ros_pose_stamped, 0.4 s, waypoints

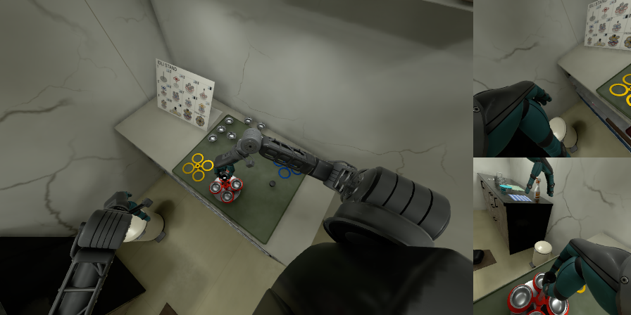R 398 -196 1016, -19 25 -95, 80 60 0, 9, tips 15 29 124, 15 62 125, 7 45 63, -10 43 56. L 526 102 1107, 0 0 -100, -100 0 0, 96, tips 15 12 123, 21 -106 124, 4 -106 125, -13 -107 122. Base. Camera 201 -48 1673, 29 -35 -89, -76 -65 0
right_pose: {position: {x: 0.3975, y: -0.1962, z: 1.0161}, orientation: {x: -0.439, y: -0.884, z: -0.070, w: 0.142}}
right_gripper: {position: 0.0094}
right_thumb: {thumb_x: 0.0152, thumb_y: 0.0290, thumb_z: 0.1242}
right_index: {index_x: 0.0153, index_y: 0.0619, index_z: 0.1252}
right_middle: {middle_x: 0.0068, middle_y: 0.0449, middle_z: 0.0626}
right_ring: {ring_x: -0.0099, ring_y: 0.0430, ring_z: 0.0556}
left_pose: {position: {x: 0.5265, y: 0.1022, z: 1.1067}, orientation: {x: 0.707, y: -0.707, z: 0.000, w: 0.000}}
left_gripper: {position: 0.0960}
left_thumb: {thumb_x: 0.0150, thumb_y: 0.0120, thumb_z: 0.1231}
left_index: {index_x: 0.0211, index_y: -0.1056, index_z: 0.1242}
left_middle: {middle_x: 0.0040, middle_y: -0.1062, middle_z: 0.1253}
left_ring: {ring_x: -0.0126, ring_y: -0.1069, ring_z: 0.1215}
base: {forward: 0.0000, left: 0.0000, turn_left: 0.000}

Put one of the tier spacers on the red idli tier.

right_pose: {position: {x: 0.3975, y: -0.1962, z: 0.9861}, orientation: {x: -0.437, y: -0.886, z: -0.068, w: 0.138}}
right_gripper: {position: 0.0000}
right_thumb: {thumb_x: 0.0161, thumb_y: 0.0428, thumb_z: 0.1205}
right_index: {index_x: 0.0174, index_y: 0.0491, index_z: 0.1209}
right_ring: {ring_x: -0.0098, ring_y: 0.0413, ring_z: 0.0571}
left_pose: {position: {x: 0.5266, y: 0.1025, z: 1.1073}, orientation: {x: 0.707, y: -0.707, z: 0.000, w: 0.000}}
base: {forward: -0.0006, left: -0.0001, turn_left: 0.000}
